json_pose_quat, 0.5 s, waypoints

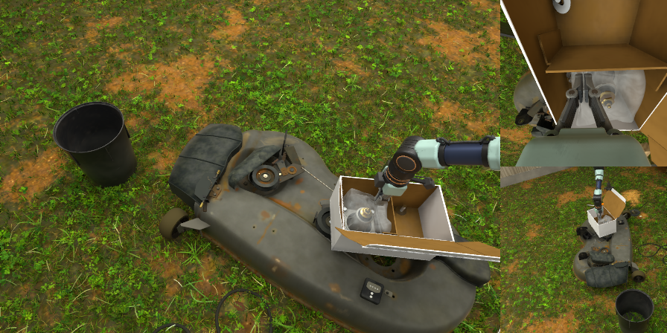R 247 -181 275, 0 0 -100, 6 100 0, 2. Base. Camera 631 327 1158, 2 -57 -82, -100 -5 1
{"arm": {"position": [0.247, -0.181, 0.275], "rotation": [0.001, 0.028, 1.000, 0.000], "gripper": 0.002}, "base": [0.000, 0.000, 0.000]}

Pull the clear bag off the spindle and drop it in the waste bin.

{"arm": {"position": [0.248, -0.181, 0.453], "rotation": [-0.002, 0.028, 1.000, 0.000], "gripper": 0.000}}
